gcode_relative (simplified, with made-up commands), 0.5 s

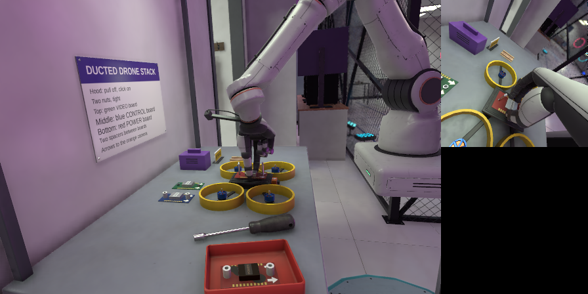R 532 71 921, 1 0 -100, -4 -100 0, 28, tips 21 42 177, 34 90 178, 9 92 178, -14 61 79, -31 59 72. Base. Camera 383 887 1215, 28 -93 -25, -96 -27 -8

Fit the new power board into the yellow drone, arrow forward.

G91 G1 X0.0 Y0.3 Z0.5 A0.0 B0.0 C0.0 S36.5
M100 (thumb) -3.0 -17.1 3.0
M100 (index) 1.0 10.3 1.2
M100 (middle) 0.1 8.8 1.2
